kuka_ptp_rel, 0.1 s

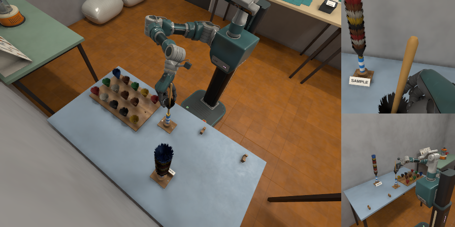R joints 102 35 -83 104 -109 69 -92, 579 40 249, 3 45 -89, 100 -9 -1, 31, tips 15 15 124, 15 79 125, 6 43 69, -10 41 62, -22 40 56. Torso joints 505. Base. Camera 904 331 898, -38 -32 -87, -72 69 6

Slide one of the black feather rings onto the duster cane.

PTP_REL {A1 -1.57, A2 0.24, A3 -0.82, A4 0.76, A5 -2.07, A6 -1.05, A7 0.97}
GRIP(16.7)
